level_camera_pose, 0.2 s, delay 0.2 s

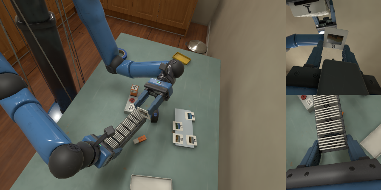R -50 604 230, 37 79 49, 79 0 -61, 62. L 58 502 334, -57 11 -82, 75 -34 -56, 49. Base. Camera 773, 8 79 61, 99 -11 0
R488651308537579549579500439062 L514625333443511418575466444049 B500500500

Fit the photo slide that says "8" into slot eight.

R488651308538579549579500439052 L510629336440499420580500440044
